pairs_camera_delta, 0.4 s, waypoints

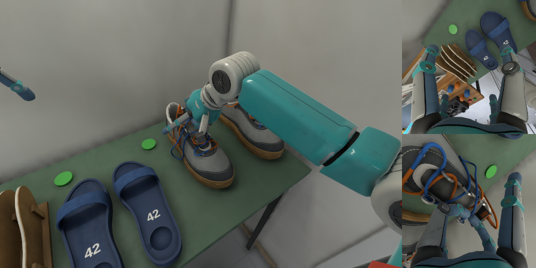R -25 -39 524, -39 30 87, -49 -87 8, 0, tips 0 -6 112, 85 0 118, 0 7 112, -82 0 119. L -309 -28 243, 0 71 70, 81 -41 42, 126, tips 0 73 123, 73 0 123, 0 -73 123, -73 0 123. Base. Head -36 44. Camera 463, 0 -71 -70

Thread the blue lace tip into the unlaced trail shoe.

R: position x=+3 y=-2 z=+5 rotation rx=+3.0 ry=+4.9 rz=+5.8 grip=-1 thumb thumb_x=+0 thumb_y=+5 thumb_z=-4 index index_x=+2 index_y=+0 index_z=-1 middle middle_x=+0 middle_y=-7 middle_z=-5 ring ring_x=+0 ring_y=+0 ring_z=+0 | L: position x=+0 y=+0 z=+0
